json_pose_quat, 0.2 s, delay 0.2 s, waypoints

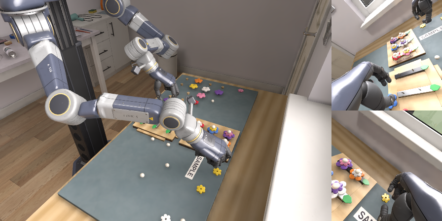R 690 -142 63, -3 17 -98, 98 21 1, 19, tips 17 23 106, 17 71 108, 6 43 74, -10 40 66, -22 39 60. L 425 35 114, 0 0 -100, -96 -29 0, 28, tips 15 -26 124, 24 -68 125, 6 -68 125, -10 -41 63, -21 -39 57. Base. Camera 798 -617 614, -40 69 -60, 88 48 -3
{"right": {"position": [0.690, -0.142, 0.063], "rotation": [0.065, -0.628, -0.774, -0.058], "gripper": 0.019, "thumb": [0.017, 0.023, 0.106], "index": [0.017, 0.071, 0.108], "middle": [0.006, 0.043, 0.074], "ring": [-0.010, 0.040, 0.066], "little": [-0.022, 0.039, 0.060]}, "left": {"position": [0.425, 0.035, 0.114], "rotation": [0.001, -0.803, 0.596, 0.000], "gripper": 0.028, "thumb": [0.015, -0.026, 0.124], "index": [0.024, -0.068, 0.125], "middle": [0.006, -0.068, 0.125], "ring": [-0.010, -0.041, 0.063], "little": [-0.021, -0.039, 0.057]}, "base": [0.000, 0.000, 0.000]}

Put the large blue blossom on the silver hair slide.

{"right": {"position": [0.679, -0.131, 0.063], "gripper": 0.030, "thumb": [0.016, 0.016, 0.107], "index": [0.016, 0.079, 0.107], "little": [-0.021, 0.038, 0.059]}, "left": {"position": [0.426, 0.036, 0.116], "rotation": [0.001, -0.800, 0.600, -0.003], "gripper": 0.048, "thumb": [0.015, -0.015, 0.124], "index": [0.024, -0.078, 0.125], "middle": [0.006, -0.078, 0.125], "ring": [-0.010, -0.041, 0.066], "little": [-0.021, -0.039, 0.059]}, "base": [-0.001, 0.000, 0.000]}
